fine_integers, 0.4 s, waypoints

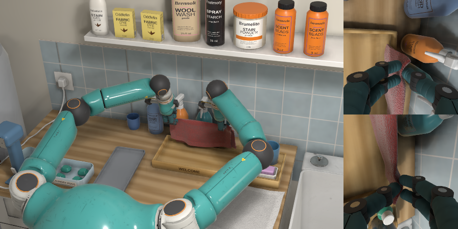R 695 -212 155, 48 -1 -88, 88 -1 48, 0, tips 0 -9 145, 12 6 147, -12 6 147. L 687 -14 154, 48 -1 -88, 88 1 48, 0, tips 0 11 146, 12 -7 146, -12 -7 146. Base. Camera -925 -591 1258, 79 29 -54, 31 -95 -5
69508,-21230,15516,19475,19281,4944,0,0,-869,14513,1151,593,14671,-1151,560,14676,68683,-1375,15386,19285,19439,4811,42,0,1066,14607,1151,-673,14641,-1152,-699,14613,0,0,0

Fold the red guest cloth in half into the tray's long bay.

66271,-21204,11950,19716,19613,4495,0,0,699,13764,1151,-704,14076,-1152,-696,14061,65602,-1265,11825,19577,19684,4438,0,0,-684,13717,1152,577,14043,-1151,492,14089,3,-1,-1
